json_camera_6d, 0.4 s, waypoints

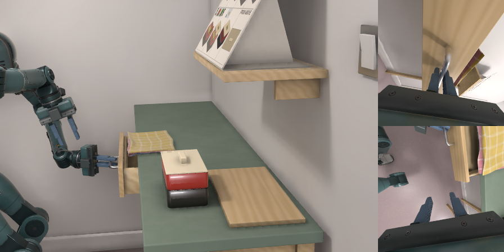R -379 39 1565, 32 89 32, 94 -35 3, 42. L -279 132 1827, 96 5 -27, -2 -97 -24, 10. Base. Camera 1281, -2 -97 -24
{"right": {"position": [-0.379, 0.039, 1.565], "rotation": [-0.139, -0.293, 0.946, 0.937, -0.349, 0.029], "gripper": 0.042}, "left": {"position": [-0.279, 0.132, 1.827], "rotation": [0.273, -0.241, 0.931, -0.022, -0.969, -0.244], "gripper": 0.010}, "base": [0.000, 0.000, 0.000]}

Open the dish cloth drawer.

{"right": {"position": [-0.380, 0.039, 1.565], "rotation": [-0.139, -0.292, 0.946, 0.936, -0.350, 0.030], "gripper": 0.042}, "left": {"position": [-0.376, 0.134, 1.815], "rotation": [0.276, -0.242, 0.930, -0.028, -0.969, -0.244], "gripper": 0.000}, "base": [0.000, 0.000, 0.000]}
